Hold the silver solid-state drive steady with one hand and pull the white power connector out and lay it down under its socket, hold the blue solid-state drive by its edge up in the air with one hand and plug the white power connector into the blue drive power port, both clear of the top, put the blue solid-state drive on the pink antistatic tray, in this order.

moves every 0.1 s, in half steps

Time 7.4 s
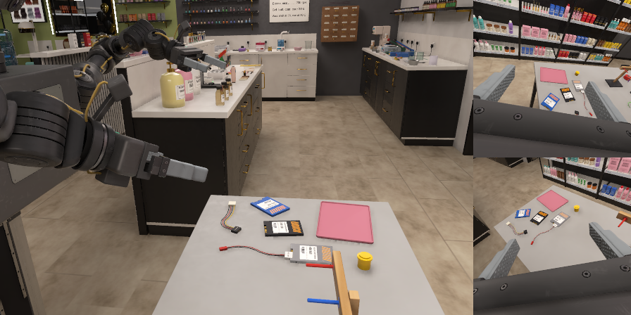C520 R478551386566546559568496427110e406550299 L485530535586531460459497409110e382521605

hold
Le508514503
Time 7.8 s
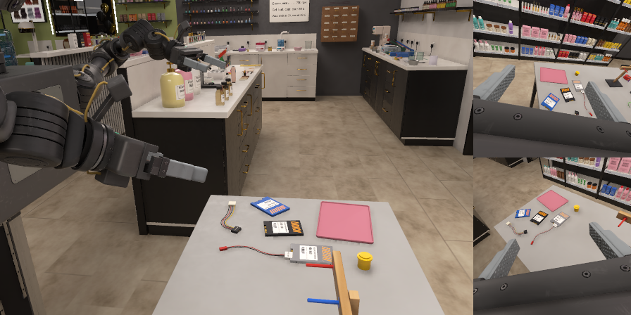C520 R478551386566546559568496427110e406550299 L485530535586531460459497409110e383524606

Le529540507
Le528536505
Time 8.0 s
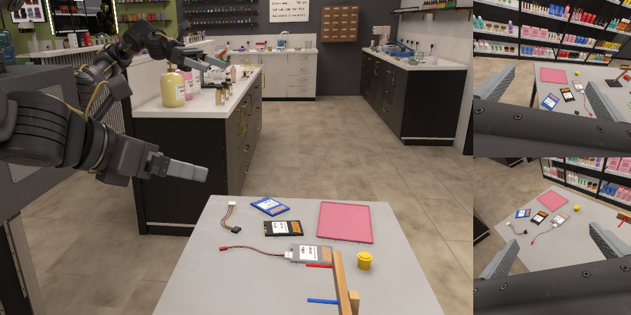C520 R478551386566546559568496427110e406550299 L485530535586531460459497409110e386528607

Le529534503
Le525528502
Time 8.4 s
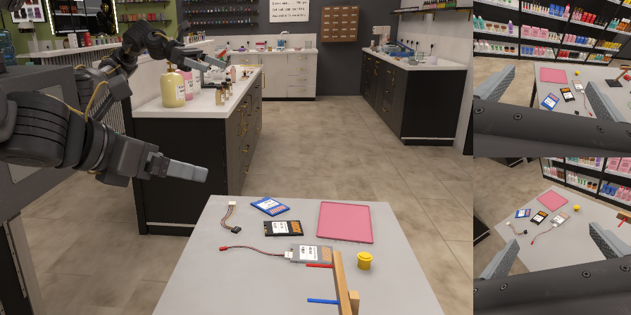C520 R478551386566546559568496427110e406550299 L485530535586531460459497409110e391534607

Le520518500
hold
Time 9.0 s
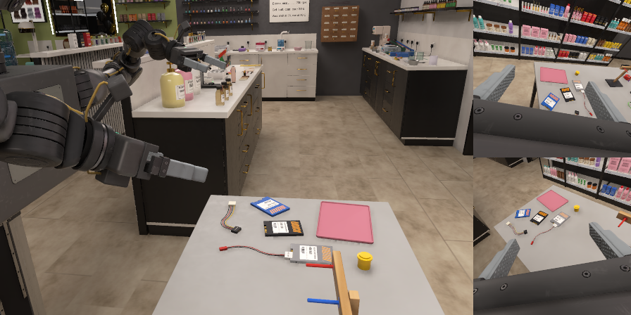C520 R478551386566546559568496427110e406550299 L485530535586531460459497409110e395538607

Le514510498
hold
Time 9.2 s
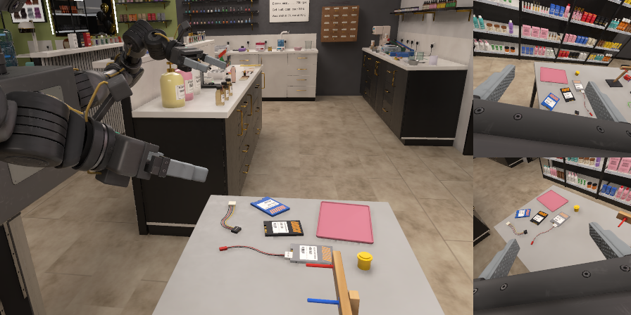C520 R478551386566546559568496427110e406550299 L485530535586531460459497409110e396539607

Re498500501 Le511508500
hold
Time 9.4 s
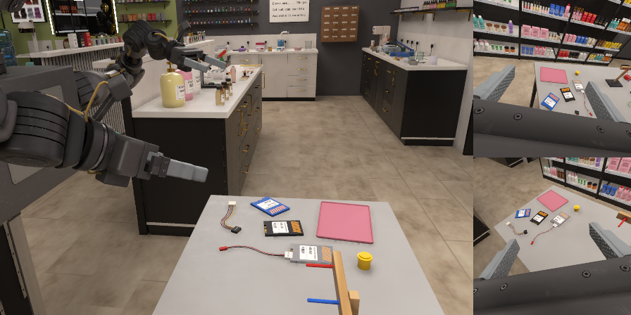C520 R478551386566546559568496427110e406550299 L485530535586531460459497409110e397540607

Re498500501 Le510508498
R500500500500500500460 L501502497500500500475
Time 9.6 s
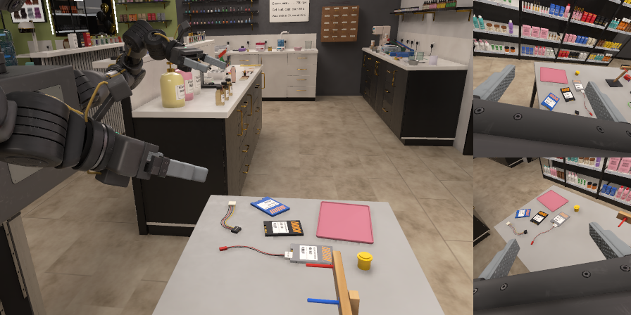C520 R478551386566546559568496427110e406550299 L485530535586531460459497409110e398540607

R501502502500502500460 L504502494500500500500
R504506505500504500460 L511514485502498504500
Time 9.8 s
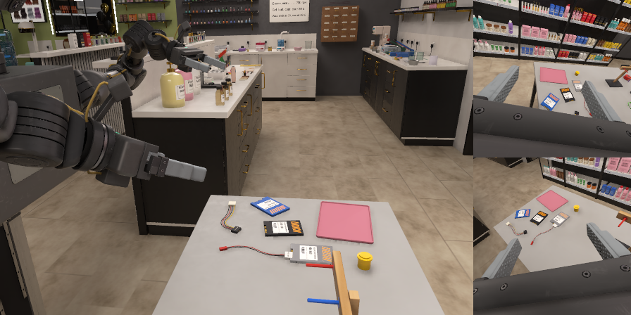C520 R478551386567546559568496426096e406550299 L486530534586531460459497409091e399540606

R512516512500506500460 L523528466503498507500
R520528522501510502460 L536544448505496511500
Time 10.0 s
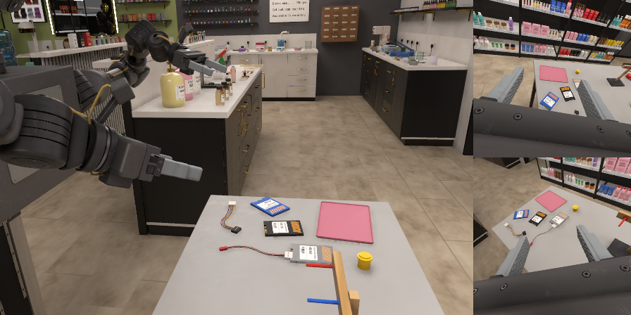C520 R479553387568546557566496425067e408550300 L488533530586534461460497409085e402538606

R531542532501516502472 L547556432504494514500e588436471
R536550539501520502500 L552562423504494516500e603430461
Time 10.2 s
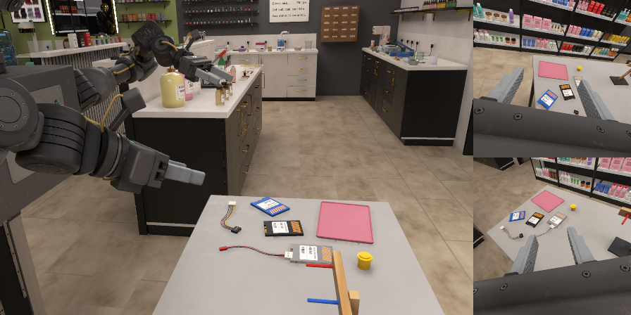C520 R482557391571546553561497421046e412552302 L494540523585539463462496408085e411532603

R537554545500522500500 L553562421506494515500
R537556545500524500500e568508552 L551564422507494517500
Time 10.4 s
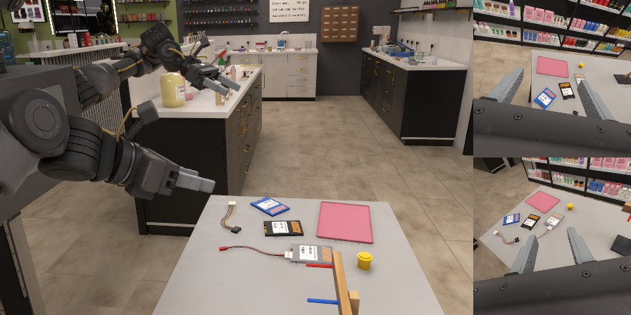C520 R486563396575546548555497416046e419555307 L499546515583544466464496407085e422525598

R537556545501524502500e566498552 L551562422504494516500
R538554543501524502500e565490555 L550562424504494516500
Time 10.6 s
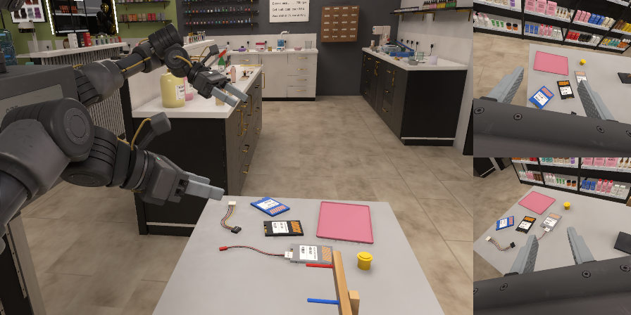C520 R490569400578546541547498412046e426555312 L504552507581550469466495406085e434520591

R536554543501524502500e564482559 L550564422506494515500
R536554543501524502500e565480566 L550562422506494515500
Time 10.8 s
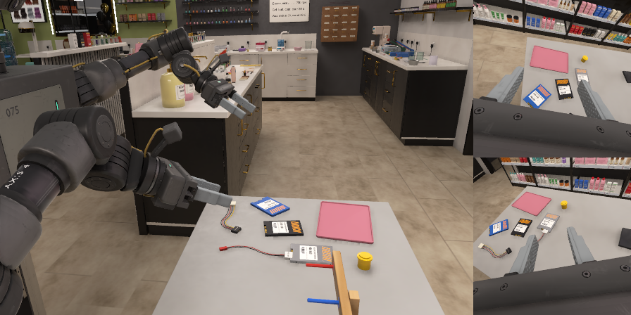C520 R494574405581547534540498408046e433553318 L510559499579555472469496405085e445516582

R536554543501522502500e563478571 L550560422504496516500
R536556543500522500500e562472578 L550562424504496516500
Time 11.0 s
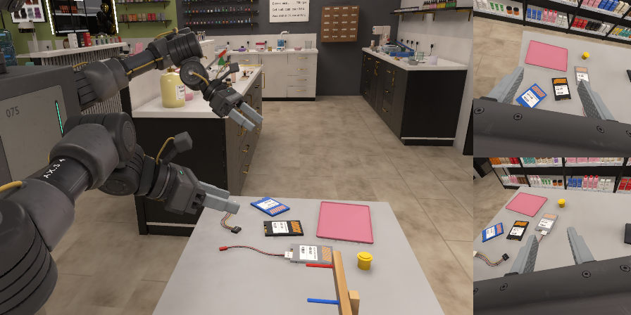C520 R498580409584547528533499405046e439552325 L515566491576560474470496405085e454515572

R536552543498524501500e566460589 L550562424504494516500
R536552543499524503500e565454601 L552560423506494515500
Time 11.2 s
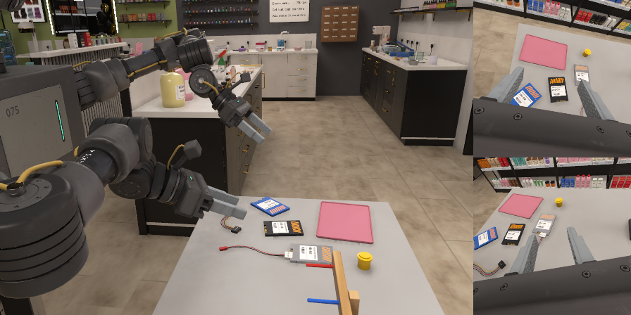C520 R502585414586547521524499403046e446548334 L520572483573564476473496404085e462515562

R534554544501524502500e559458612 L550560422506494515500
R535558542501524502500e553464619 L550564422505494517500
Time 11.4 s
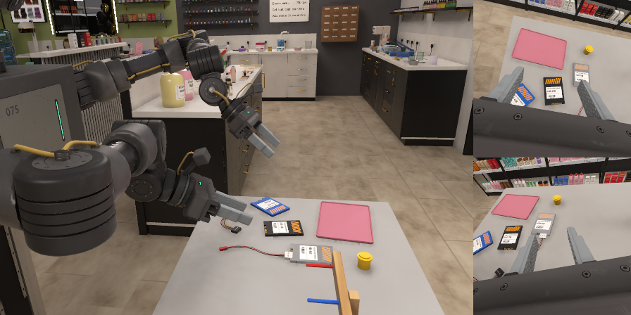C520 R505592418587548514516499401046e452544345 L525578475570569480475497403085e468517551

R536554543501522502500e545466620 L551560422504494516500
R536554543499522503500e535474624 L550562424504494516500
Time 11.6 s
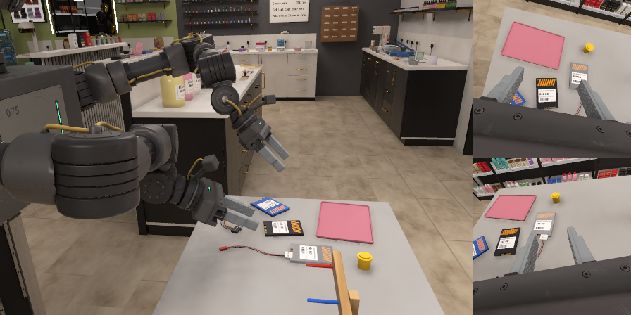C520 R509597423587548507509500400046e456541357 L531585467566573482477497403085e473519541

R536554543499524503500e525486626 L550560422506494515500e532542397
R533554542501524502500e517492626 L550558422504494516500
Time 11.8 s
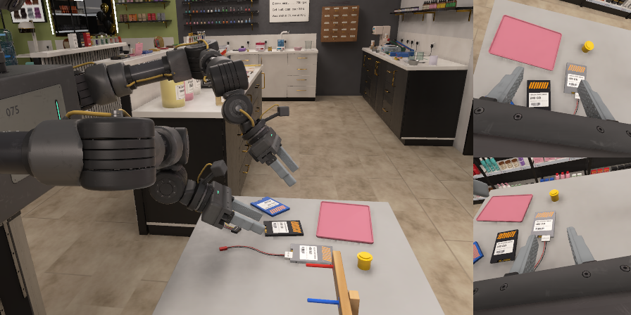C520 R513603427587549500500499400046e459539370 L536591459562577485479498402085e477523530

R531554543501524502500e510504622 L550562422504494516500
R530548539501522502500e505516604 L550560422504496516500
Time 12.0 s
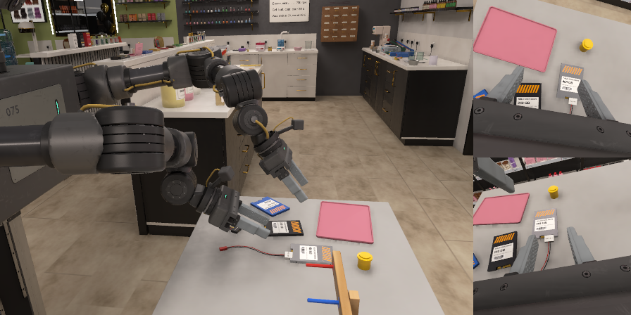C520 R516608431587549493492500400046e460539382 L541598452558581488482499402085e479527518

R523542534502518504500 L544564418504496514500
R516532523502512504500 L533566419505496511500
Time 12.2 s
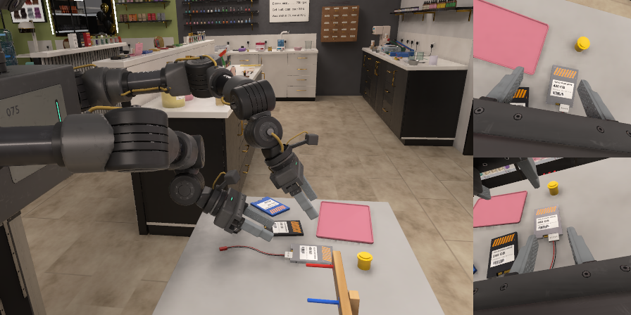C520 R519612435586550488486500401046e460541390 L545605443554584490483499401085e479532505

R508520514501508502500 L519556431
R503510507 L507542451501498502500
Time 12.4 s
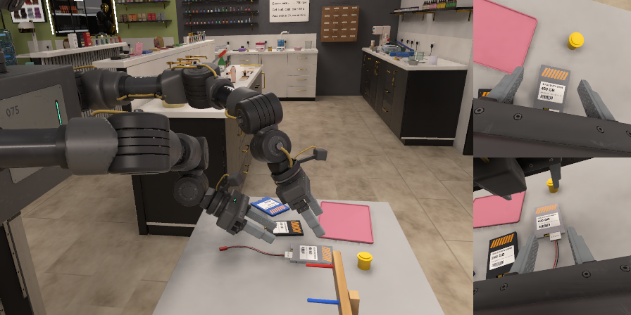C520 R520614435585550486484500401046e460544394 L547610436552585492484500401085e478536494

L502520480
L500504496
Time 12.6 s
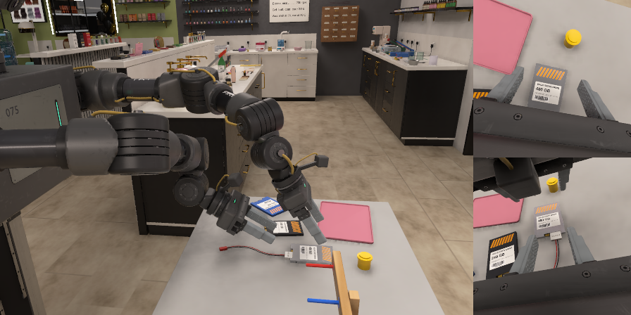C520 R520614436586550486484500401046e460544394 L547612435552585492484500401085e477539490

hold
hold
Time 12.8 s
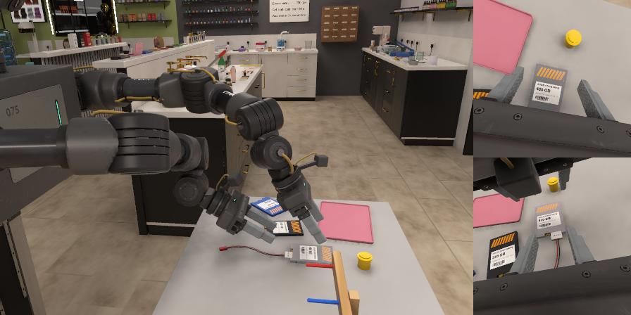C520 R520614436585550486484500401046e460544394 L547612435552585492484500401085e477538490

R504504498 L502504499
R509512496 L506512498
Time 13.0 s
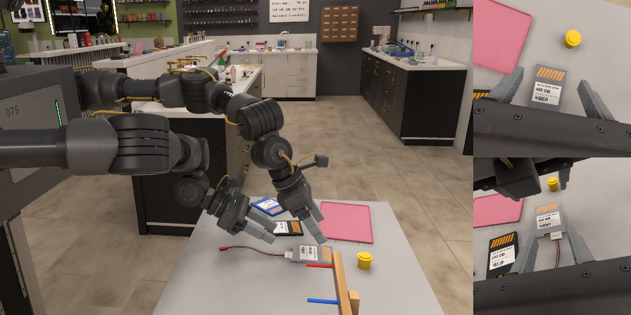C520 R520615436585550486484500401046e460544394 L547612435553585492484500401085e477539490

R521528493 L510530498
R532542493 L516544496
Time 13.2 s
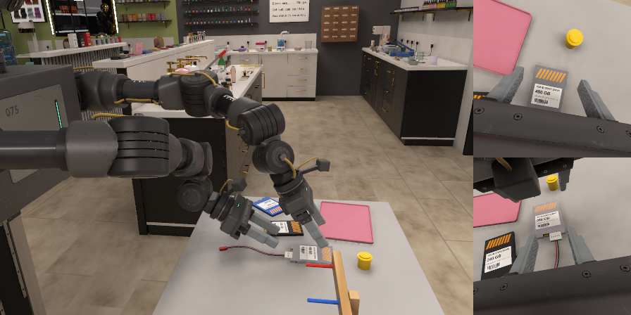C520 R523618435585550486484500401046e460546394 L548616435552585492484500401085e477541488

R537546491 L518554492
R534544492 L518554492
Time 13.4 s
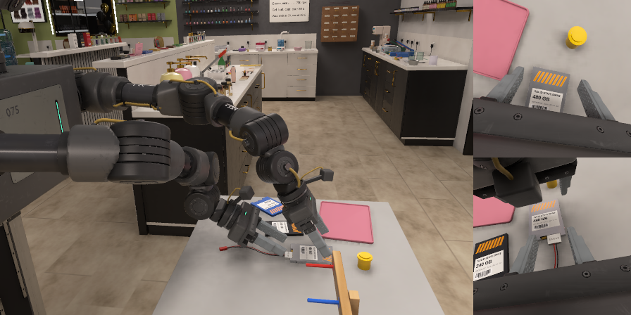C520 R527623434585550486483500401046e459548394 L550622434552585492484500401085e476545485

R522532495e498524494 L514544496
R513516499e499522487 L510528498
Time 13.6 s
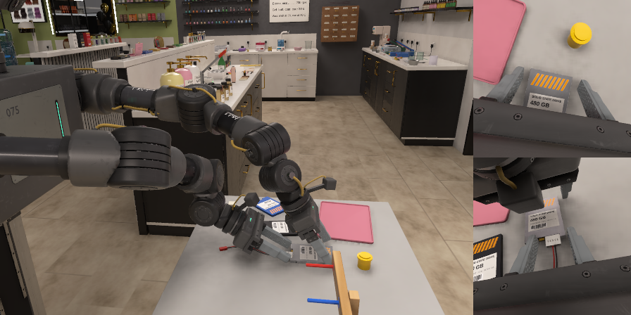C520 R529626434585550486483500401046e459550394 L552626433552585492484500401085e475549482

R506506499 L504514500
hold
